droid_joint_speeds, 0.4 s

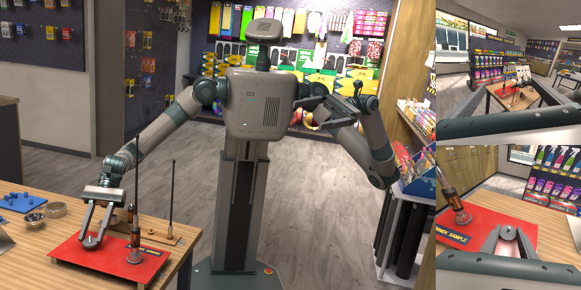R joints 0 45 12 104 -146 55 13, 637 -595 60, 79 -14 -59, -17 -99 0, 43. L joints 41 35 -8 142 -96 66 25, 480 74 443, 37 -92 -12, -87 -39 30, 128. Torso joints 769. Base. Camera 1639 -367 695, -95 12 -30, 10 99 8

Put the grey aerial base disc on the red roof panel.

[-0.01, -0.01, -0.01, -0.03, 0.00, -0.05, -0.03, 0.54, 0.00, 0.00, 0.00, 0.00, 0.00, 0.00, 0.00, 0.00, 0.000, 0.000, 0.000, 0.000]
